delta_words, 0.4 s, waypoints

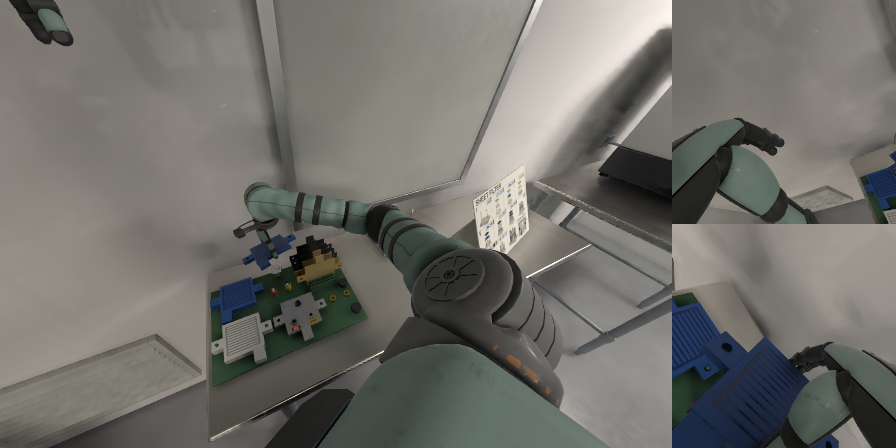R -198 504 458, 19 96 -22, -53 29 79, 81, tips 14 -17 100, 17 95 101, 3 95 103. L -255 3 268, 0 100 0, 72 0 -70, 81, tips 13 10 103, 18 -89 104, 3 -90 105. Base. Head -46 41. Camera 691, 0 66 75, 100 0 0

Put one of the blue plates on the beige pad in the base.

R right 89 up 25 away 45 tipnear 9 ccw 3t499529505i499477506m500485502 L right 0 B500500500
